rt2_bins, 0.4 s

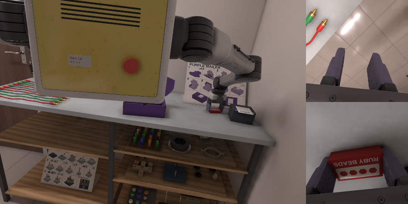R 530 -585 18, 0 0 -100, 7 -100 0, 75. L 372 344 161, 7 -16 -98, -92 -39 0, 40. Base. Camera -493 -80 415, 93 -10 -34, -7 -99 10

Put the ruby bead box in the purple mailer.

0 127 132 147 128 128 128 61 128 128 128 128 128 128 146 128 128 128
